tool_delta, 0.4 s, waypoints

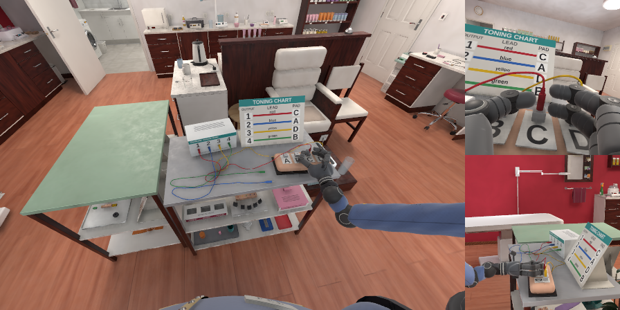R 408 644 663, -6 -4 100, 99 -10 6, 17, tips 0 -21 159, 15 19 160, -15 19 160. Base. Camera 745, 0 71 70, 100 1 0

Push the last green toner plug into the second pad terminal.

R529471466516494488501t500500499i500501500m500501500 B500500500
